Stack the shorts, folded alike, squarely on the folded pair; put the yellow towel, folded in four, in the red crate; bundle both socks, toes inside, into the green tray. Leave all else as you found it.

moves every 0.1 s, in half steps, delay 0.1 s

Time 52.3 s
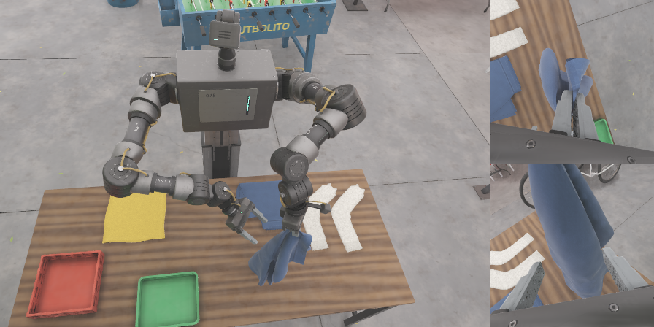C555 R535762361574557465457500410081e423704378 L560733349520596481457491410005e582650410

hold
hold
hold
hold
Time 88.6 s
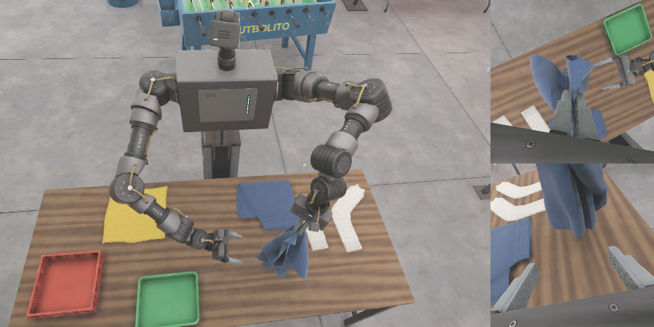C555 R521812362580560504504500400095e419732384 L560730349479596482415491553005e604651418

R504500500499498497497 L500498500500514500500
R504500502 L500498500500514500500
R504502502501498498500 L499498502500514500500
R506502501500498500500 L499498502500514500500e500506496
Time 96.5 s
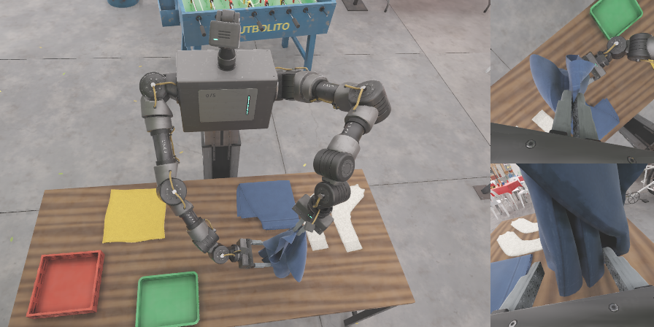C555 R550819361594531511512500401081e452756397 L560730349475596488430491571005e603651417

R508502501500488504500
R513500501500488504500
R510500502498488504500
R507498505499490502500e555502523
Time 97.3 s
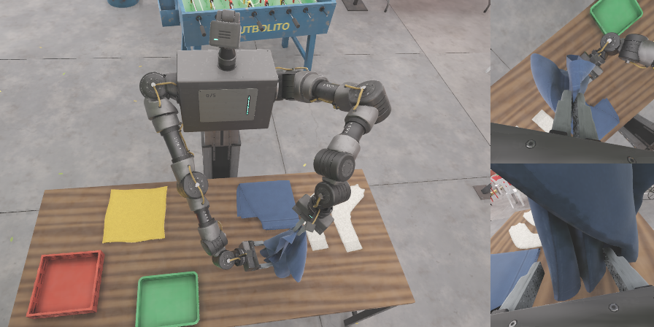C555 R553819362591534523525500403081e470755403 L560730350475596488430491571005e603651417

R498500499500500500460
R500500500500500500460
R501500503500500500460e498502499
R501500503500500500473e494500498
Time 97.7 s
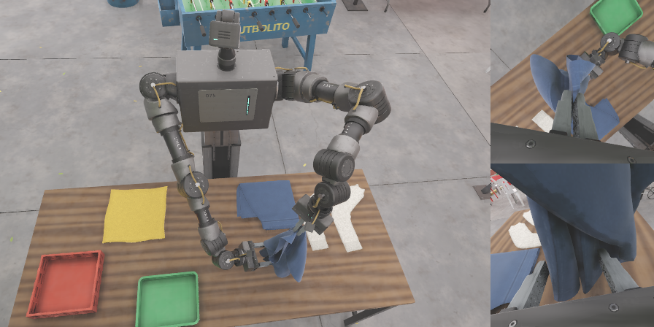C555 R553819362591534523525500403060e471755404 L560730349475596488430491571005e603651417

Re496500498
R498498499
hold
hold
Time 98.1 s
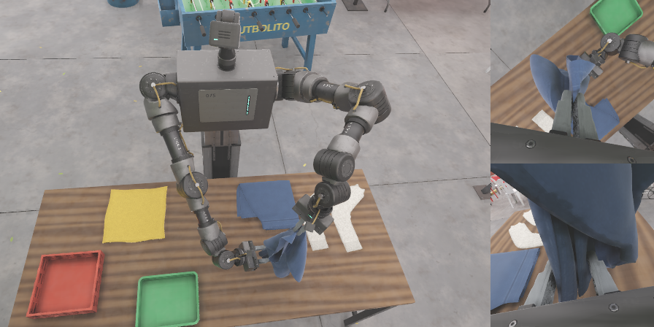C555 R553819362591534523525500403040e470755403 L560730349475596488430491571005e603652417

hold
hold
hold
hold
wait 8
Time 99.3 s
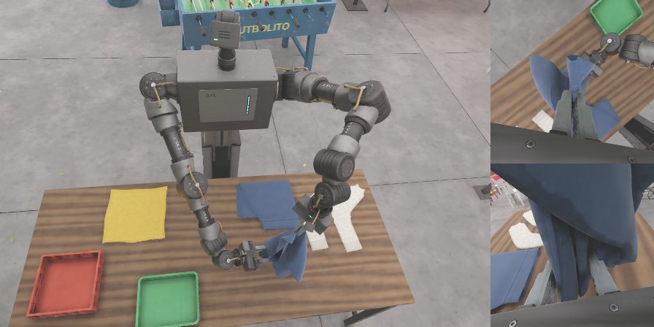C555 R553819362591534523525500403040e470755403 L560730349475596488430491571005e603652417

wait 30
R499500502500500500490
R499500502500500500490
R500498500500500500490
R500498500500500500490
R500500500500500500490
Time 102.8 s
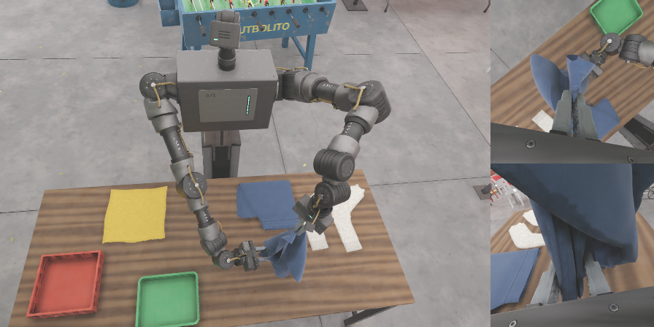C555 R553819362591534523525500403030e470755403 L560730349475596488430491571005e603652417

R500500500500500500490
R499500502501500498490
R499500502501500498490e496500498
R499500502500500500490e493498495
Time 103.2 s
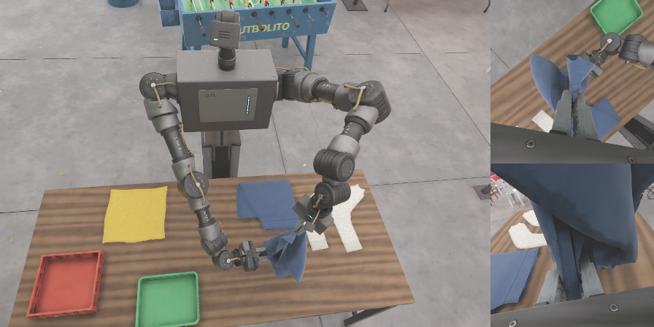C555 R553819362591534523525500403020e471755404 L560730349475596488430491571005e603652417

R500498500500500500494e497498497
R500498500500500500495
R500500500500500500495
hold
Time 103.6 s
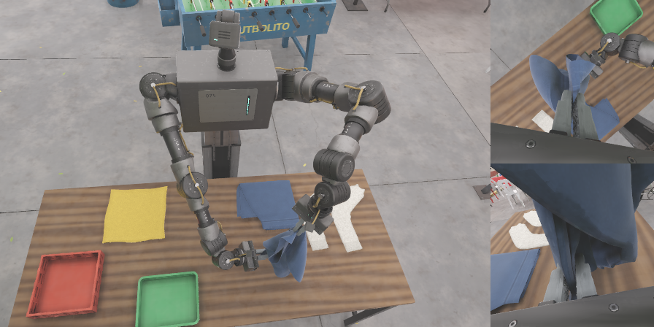C555 R553819362591534523525500403006e470755403 L560730349475596488430491571005e603652417

hold
hold
R499498502500500500490
hold
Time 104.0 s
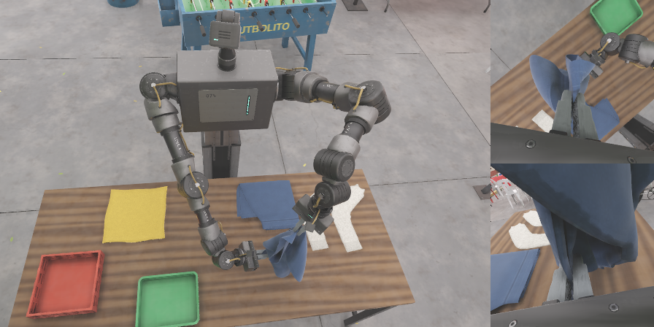C555 R553819362591534523525500403005e471755404 L560730349475596488430491571005e603652417

hold
R498500499
hold
hold
hold
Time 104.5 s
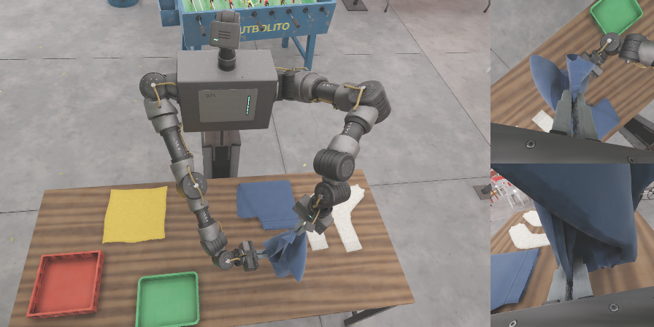C555 R553819362591534523525500403005e470755403 L560730349475596488430491571005e603652417

hold
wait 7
R494502498499500502500e492492492 L501500503500496500500
R486502496498500504500e476484479 L501502503500490500500
R475498498499500508500e443478461 L505504504501482498500
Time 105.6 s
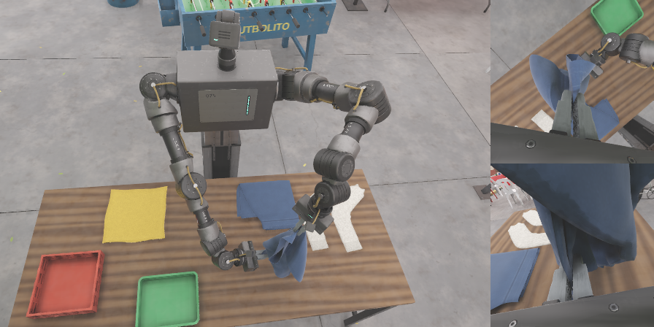C555 R552820361591535523524500403005e469755402 L560731350475596487428491569005e603652417

R465496500497500512500e421478456 L507506505501476498500
R455494498496500514500e417482460 L507508505501472498500
R451494497496500514500e424482470 L506510507501470498500
R453494498497500512500e432482476 L508508506501468498500
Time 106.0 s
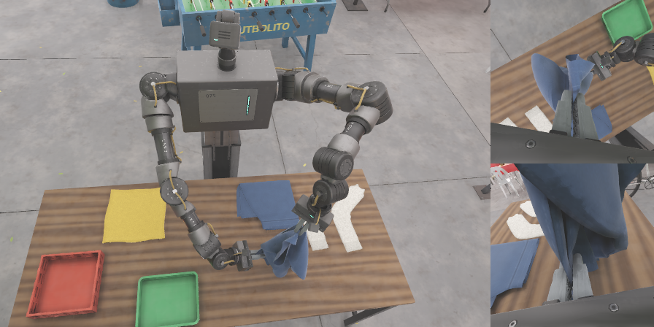C555 R546819361588541521524500403005e455751394 L561732350478596484419491557005e605653418

R455494498497500512500 L510508507501468498500
R455494498496500514500 L512510507501468498500
R457490495496502514500 L510510507501470498500
R457488495498502514500 L508510506501468498500
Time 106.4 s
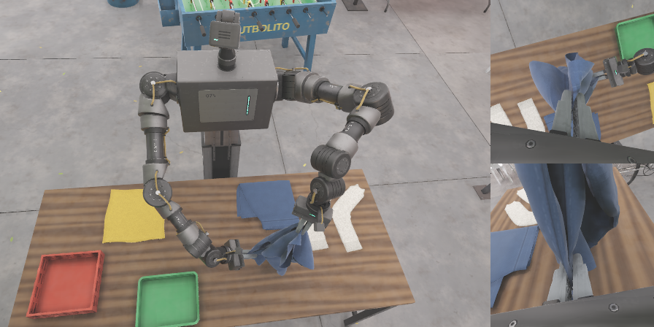C555 R535818360584551519523499403005e442747390 L564735351485597479406492534005e607654418

R458486495498502514500 L508510508501468498500
R458484497496500514500 L508510508501470498500
R458482497496500514500 L510510507501468498500
R458484495498502514500 L510510507501468498500
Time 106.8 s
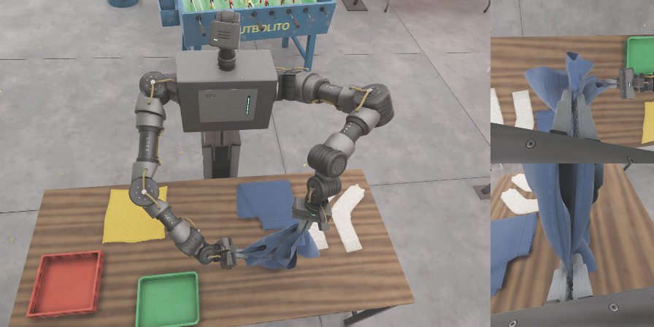C555 R526815359578560517522499402005e432742387 L566737353491597477401493512005e608655418

R458484495498502514500 L508510506501470498500
R461480494496500514500 L508510506501470498500
R463474495496500514500 L508510506501468498500
R463472495498502514500 L508510506503468499500e492500494
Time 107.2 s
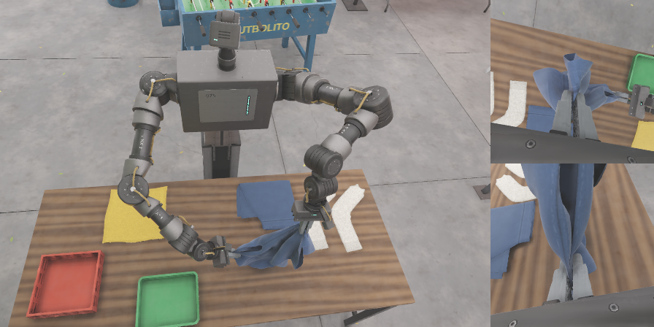C555 R517811357572568515521499402005e424735384 L568740354497597476401494489005e608656417

R466472494498502514500 L508510506503468499500e492500494
R466472494498500514500 L510510507501468498500e492502494
R465472496498500514500 L509510508501468498500e493504495
R466470494497502516500 L508510506502470501500e494506493
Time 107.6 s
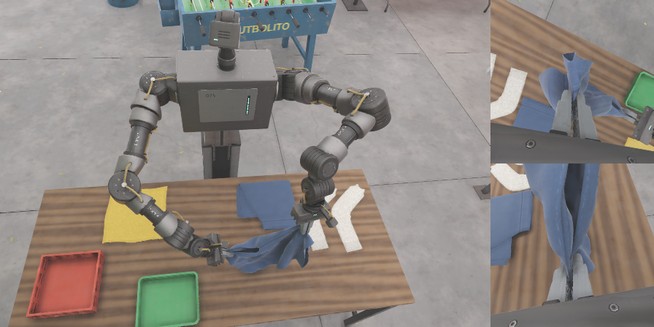C555 R511806356565575513520500402005e420728383 L569742355503597477405495469005e606657415

R469468496497502516500 L508508506502470501500e492504492
R474466495496502514500 L510510507503468499500
R474464495496502514500 L510510507501468498500
R473462493498500514500 L508510506501468498500
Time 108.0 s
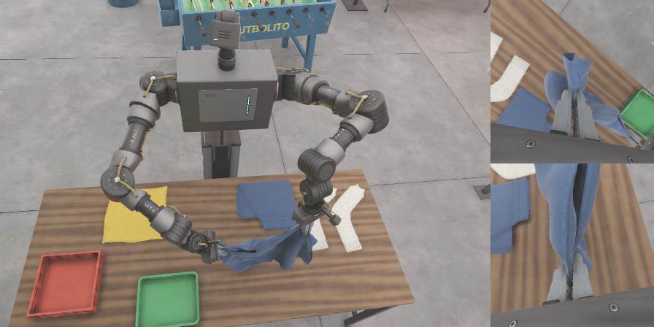C555 R503799355556583510518499402005e416720381 L572745356508598480416496445005e605658414

R475464494498500514500 L508510506502470501500
R476464496497502516500 L508510506502468501500
R476462496497502516500 L510510507503468499500
R480460496498502514500e508452492 L509510508503468499500
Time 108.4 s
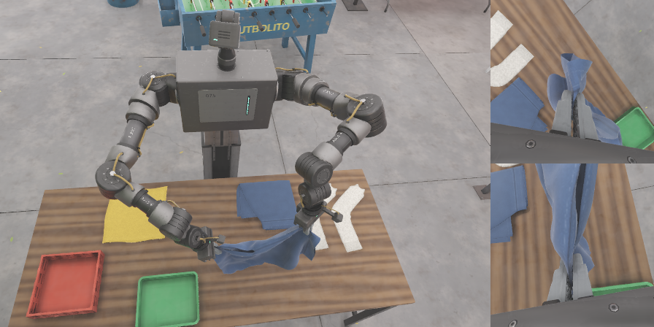C555 R498791354546588507517499401005e416711380 L573747357513598483431496427005e603660412

R484460496498502514500 L509510508502470501500
R487458495498502514500 L508510506500470500500
R487458495498500514500 L510510507500468500500
R486458496498500514500 L510510507502468501500e489498495
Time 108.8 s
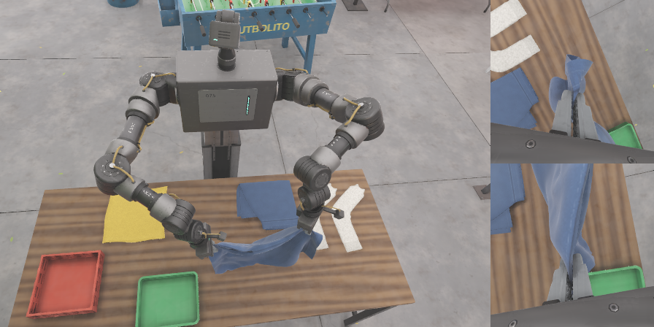C555 R495783352537593505516500401005e418702379 L576750358516598488449497414005e602662410

R486456496498502514500 L508510506502468501500e484490497
R488458497498502514500 L507510505502470501500e486496496
R491456496498502514500 L508510506502468501500
R497456497498502514500e530450502 L510510507502468501500
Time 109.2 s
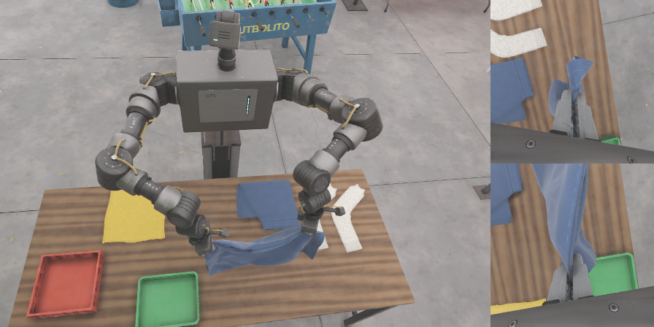C555 R492774351527596504515500401005e421693379 L577752359518598493471498404005e600662410

R500456496499500513500e533448503 L512510507500468500500
R502456496499500513500 L512512507502470501500
R500454496499502513500 L510510507502470501500
R499456497498502514500e535454509 L507508505502470501500e495502496
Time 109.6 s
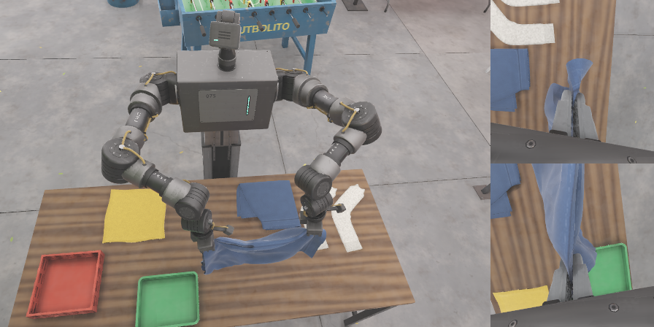C555 R492765350517598502514500401005e427683379 L580755360518598498493499400005e600664408

R497460497499502513500e533454510 L507508505500472500500e492494499
R499468497499502508500e525464508 L505506504500478500500e494496499
R500480500498500506500e517474507 L503504503500486500500
R500490500
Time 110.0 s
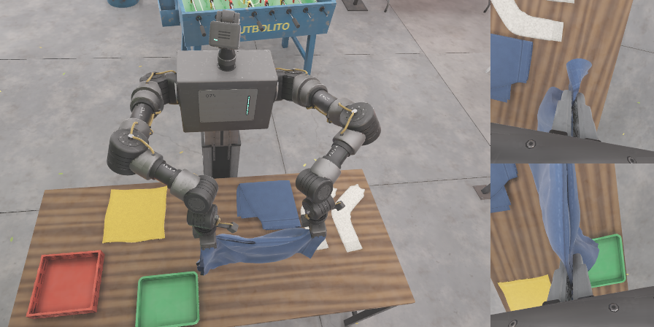C555 R492757350510600501513500401005e434675381 L581757361518598502511500401005e599665408

L501500503500498500500
hold
hold
L500498500
R499498502
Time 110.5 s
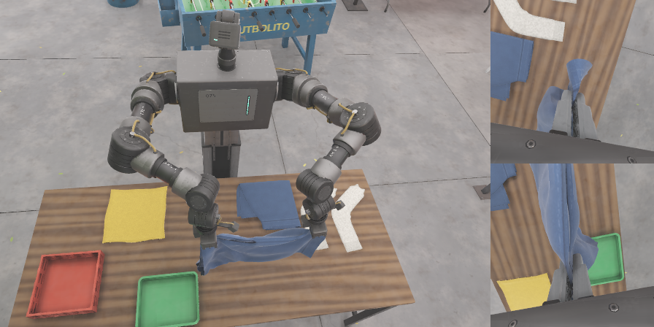C555 R492757349509600501514499401005e435673381 L581757361518598502513500401005e600665408

hold
hold
hold
hold
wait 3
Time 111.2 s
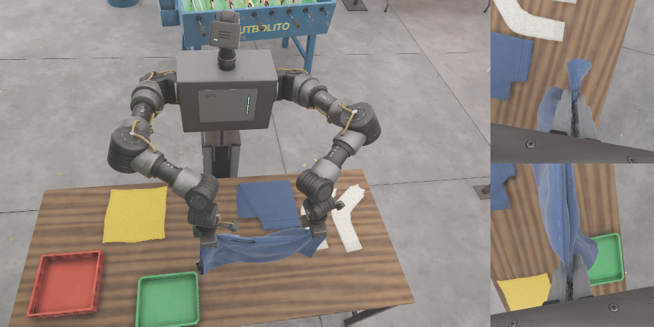C555 R492757349509600501514499401005e435673381 L581757361518598502513500401005e600665408

hold
hold
R499498508 L499498508
R497496518 L497496516
R494494534 L496494531
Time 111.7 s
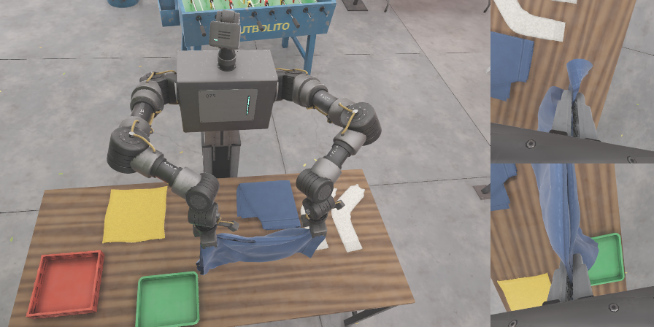C555 R492757350509600501514499401005e434673381 L581757362518598502513500401005e600665408

R493492547 L495492543
R494490556 L493490551
R493490558e477480508 L493490553
R493490558e482470512 L494492554
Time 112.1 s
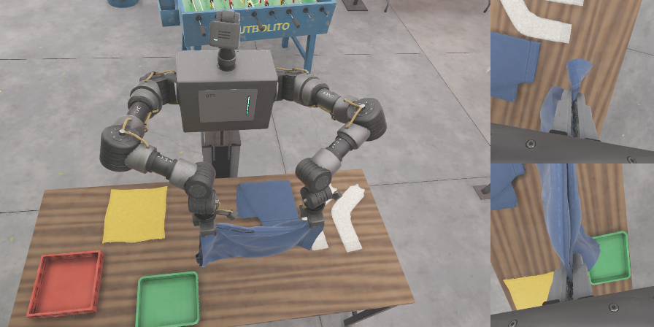C555 R490755360509600500513499401005e429672382 L580755371518598501513499401005e604663411

R493492558e483476510 L494492554
R493492558e482486507 L495492552e511476520
R492492560 L493492551e504466521
R490490559 L493490553e507472520
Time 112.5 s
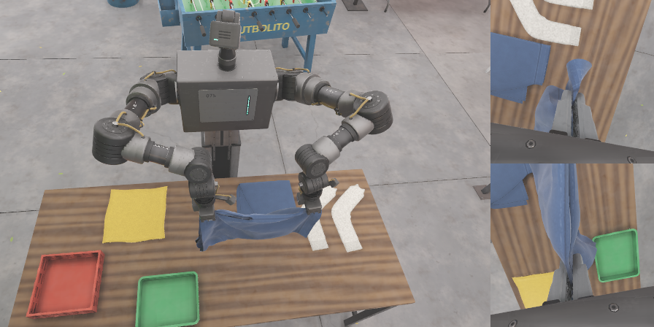C555 R489754372509600500513499401005e425667384 L579754382518598502513499401005e609660415

R491490557 L492490555e512482518
R493492558502500501500 L493492553e513488516
R494492556 L495492552e511490515
R494492556 L495492552e511490515
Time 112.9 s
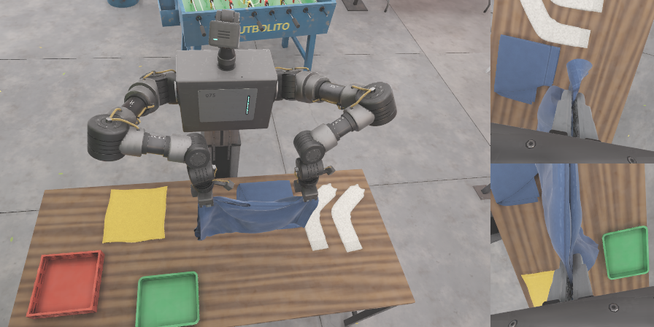C555 R487752384509600500513499401005e423665385 L577752393518598501513499401005e611655419

R493492558 L495492552e509490515
R493490558 L493490551e507488514
R491490557 L493490551e505488513
R492492555 L493492551e503488512
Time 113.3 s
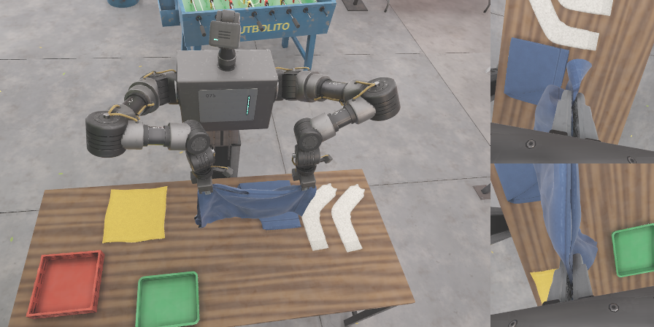C555 R486750396509600500513499401005e422663386 L576750404518598501513499401005e613653423

R493494551 L493494547e502488512
R497494538 L496496535
R498496525 L497496523
R497498512
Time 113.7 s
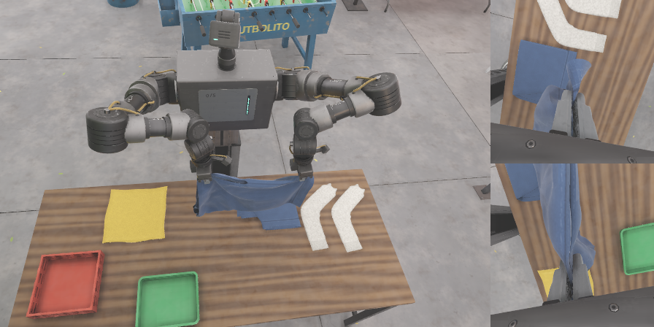C555 R484749406509600500513499401005e423660387 L575749413518598502513499401005e614650425

L499498502
hold
hold
hold
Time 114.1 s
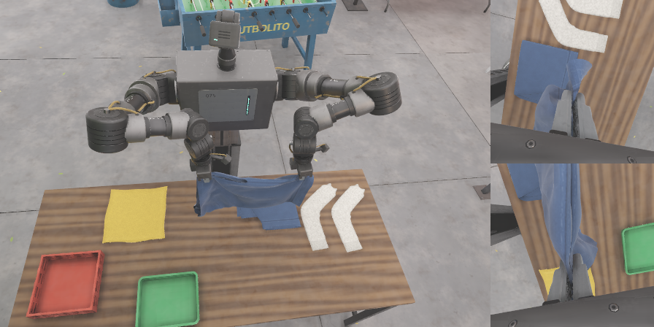C555 R484749406509600501514500401005e423660387 L575749413518598502513500401005e614650425

hold
hold
R500500500 L500502500
R500508500e500508500 L500508500e498508499
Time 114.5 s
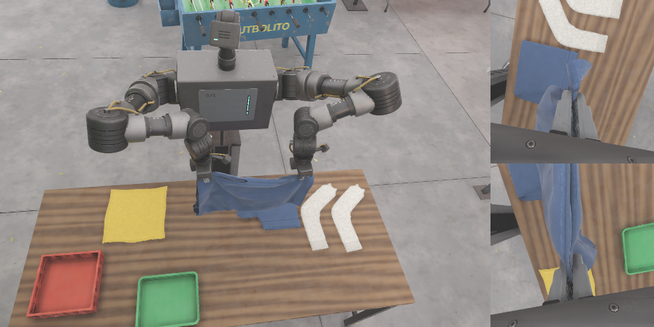C555 R484749407509600501514500401005e423660387 L575749413518598502513500401005e614650425

R500522500e500522500 L500522500e499520502
R500536500e498536499 L500536500e499536502
R500546500e499548497 L500548500e499548497
R500552500e502552496 L500552500e499552493
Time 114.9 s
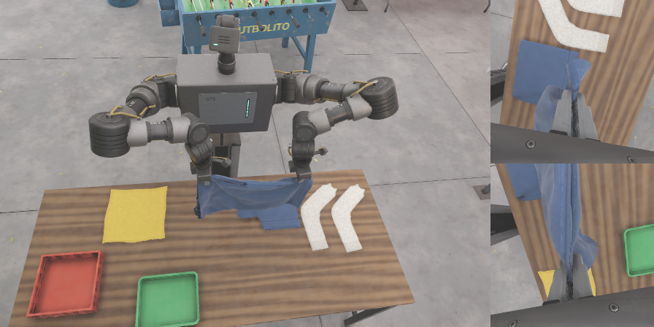C555 R484755406509600501514500401005e423664387 L575755413518598502513500401005e614654425

R500548500e501548498 L500548500e500548496
R500544500e500544500 L499544502e500544500
R499544502e498544499 L499544502e500544500
R499542502e497542501 L499542502e500542500
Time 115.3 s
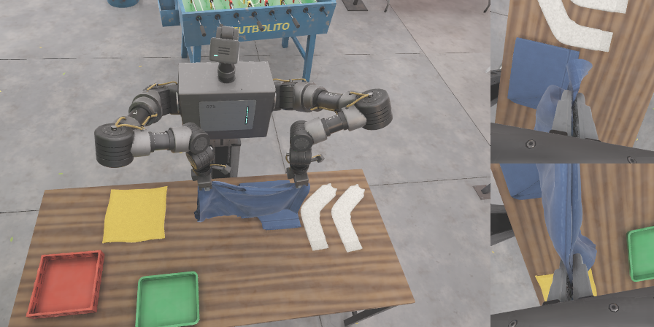C555 R484765406509600501514500401005e424675386 L575765413518598502513500401005e614665424

R499538502e497540501 L500540500e499540502
R500540500e497542501 L500540500e499542502
R500542500e497542501 L500542500e500542500
R500536500e497538503 L501536503e500538504
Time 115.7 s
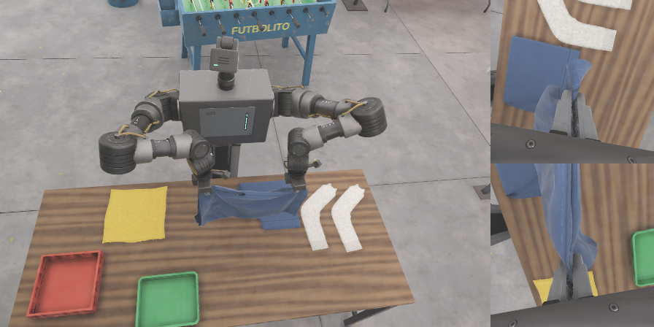C555 R484775406509600501514500401005e424684387 L574775413518598502513500401005e613674424

R499524502e495528507 L501524503e501528509
hold
R499500502
hold
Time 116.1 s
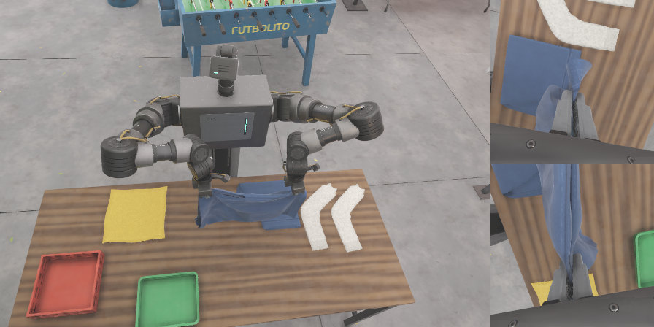C555 R484779406509600501513500401005e423690387 L575779413518598502513500401005e614680426

hold
hold
hold
hold
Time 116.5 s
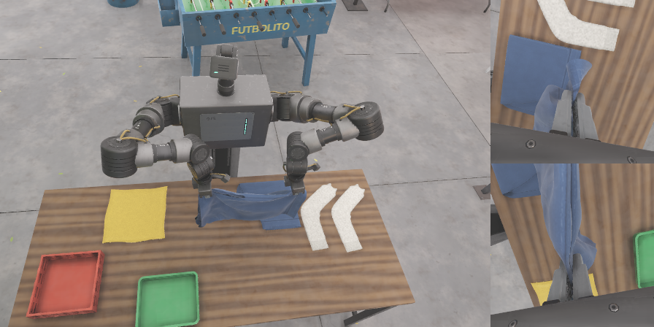C555 R484779406509600501514500401005e423690387 L575779413518598502513500401005e614680426

hold
hold
hold
hold
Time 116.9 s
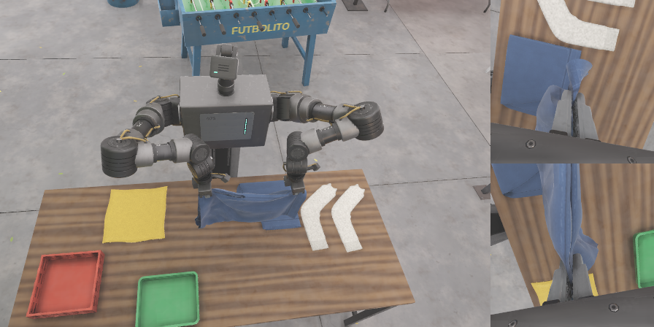C555 R484779407509600501514500401005e423690387 L575779413518598502513500401005e614680425

R500506496 L500506496
R501514492 L501514492
R501528483 L503528484
R501538477 L501538477
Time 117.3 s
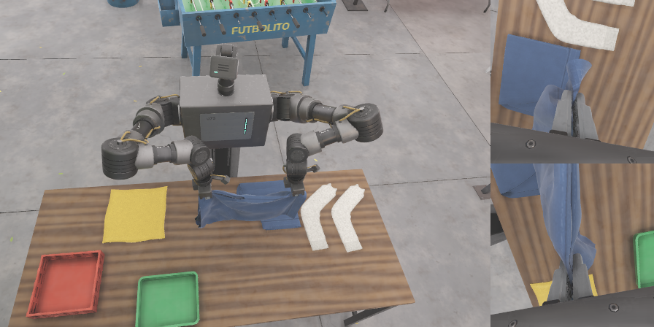C555 R484781405509600501514500401005e423691387 L575781412518598502513500401005e614681424

R503546473500502500500 L504544471
R504548469 L504546469500498500500
R503546467 L504546469
R502542464496500498500 L503544468497500501500
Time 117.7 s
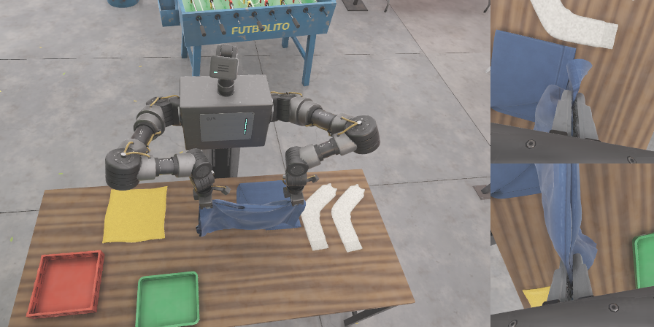C555 R485791399508600501513500401005e424700383 L576791406518598503514500401005e613689419

R503540462 L503542467496500500500
R504540460496500498500 L504540465494500499500e491530481
R506540459494500499500 L505542463e491528481
R506540461 L505540463496500498500
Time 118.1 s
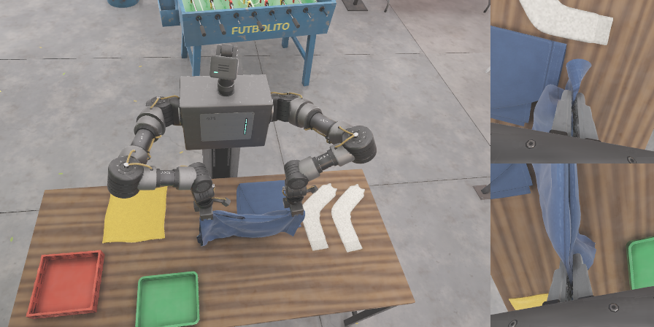C555 R486800391509600499513498401005e424708381 L576800399518598500513498401005e612696414

R506540461494500498500 L505540463496500500500
R505538458494500498500 L505540463494500499500
R505540458e506524496 L505540463494500499500
R505540458496502500500e510522496 L505540463494500498500
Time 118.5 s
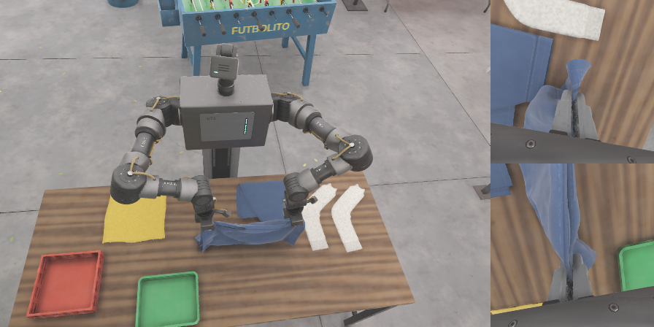C555 R487809382510599496513495401005e425715379 L577809391518598497513495401005e611703410

R504538460494502499500 L505540463496500500500e499546487
R506538461494500498500 L505540463496500500500e507554490
R506538459494500498500 L506540461494500499500e500546489
R506534455494500499500 L506536459494500499500e491534490
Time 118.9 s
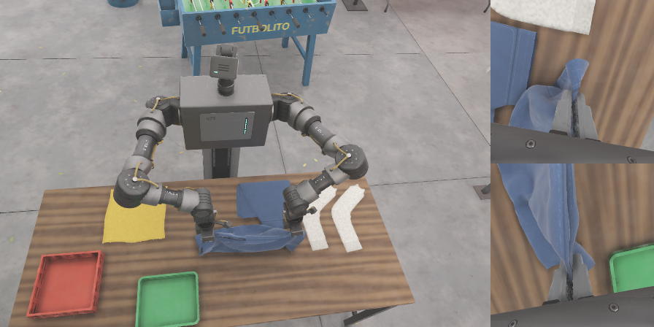C555 R488818374510599493513492401005e427720378 L578818382518598495513492401005e610713407

R504532454494500499500 L505532457494500499500
R504532454494500498500 L505534457494500499500e491540490
R504532454494500498500 L505534457492500499500e495548491
R505534452494500499500 L505534457
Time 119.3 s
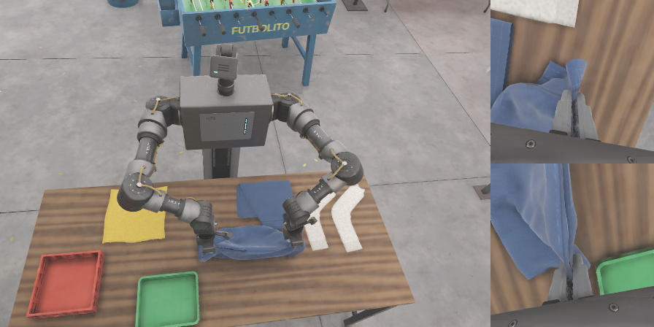C555 R490825364511599489513488402005e429726378 L580825373519598491513488402005e609720405

R506536455494500499500 L505534457494500499500
R507532453494500499500 L505534457494500499500
R504532454494500499500 L505536457494500499500
R504532454494500499500 L505534457494500499500
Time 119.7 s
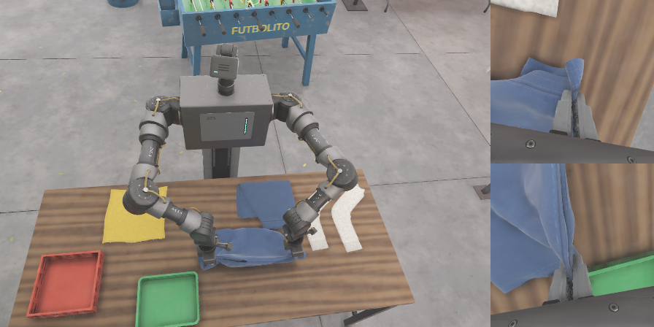C555 R491832354511598486513484402005e432732377 L581833364519597487513485402005e606728403

R506534455494500499500 L504532456492500499500
R507532453494502499500 L506534455e488544497
R507530453493500497500 L506530455494500499500
R506528450492500499500 L507528453492498499500
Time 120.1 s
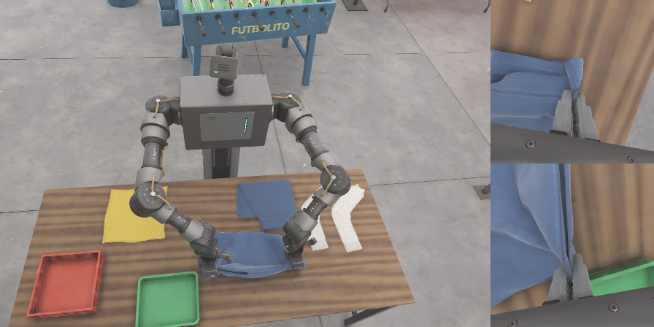C555 R492839344511598482513481403005e437738378 L582840354519597484513481403005e603736402

R505524448492500499500 L507522449490500498500
R506522446492500499500 L505522448490500498500
R506522446490500498500 L507522449492500499500
R507522447490500498500 L505522448492500499500
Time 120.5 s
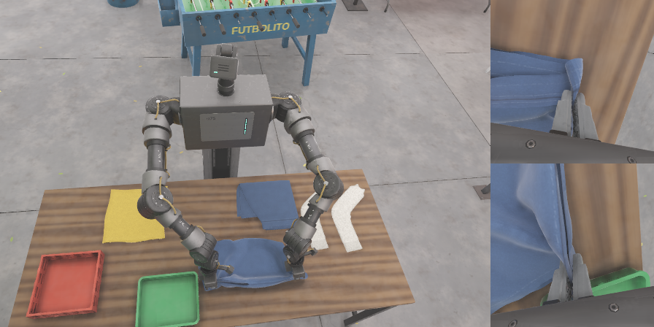C555 R494845333512597477513476404005e442744379 L583845344521595478513475404005e598742400

R507522447490500498500 L507520449490500498500
R507522447492500499500 L507520449490500498500
R507522449491502501500 L506520450492500499500
R506520450491502501500 L505520452492500499500
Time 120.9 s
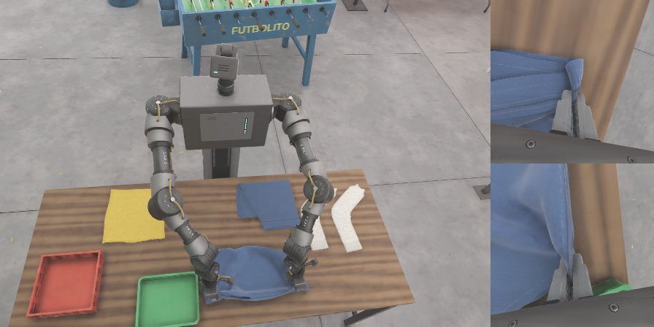C555 R495850321513595472512470405005e449751381 L585850333521594473513470406005e590749399

R505516463492500499500 L504514465494500499500
R503510477 L503510477496500500500
R500504489
L499502497
